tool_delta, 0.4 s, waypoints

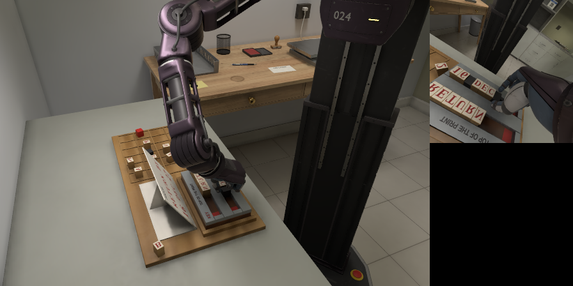R 29 526 590, -7 98 19, 93 0 36, 14, tips 13 22 104, 13 58 105, 6 38 53, -9 36 47, -18 35 43. Base. Camera 591, 0 56 83, 100 0 0

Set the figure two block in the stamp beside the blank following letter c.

R545500488498486517502t500498500i500500500m499500506r500498506l501497505 B500500500
